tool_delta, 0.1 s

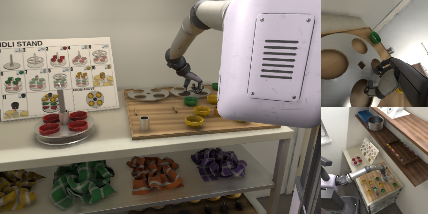R 146 368 1124, 0 100 -1, 98 0 18, 14, tips 14 20 91, 15 56 92, 5 38 53, -8 29 74. Base. Camera 384, 0 35 94, 100 0 0

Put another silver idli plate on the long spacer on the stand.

R500500498500506500486t502521490i504480488m500500500r500500500 B500500500
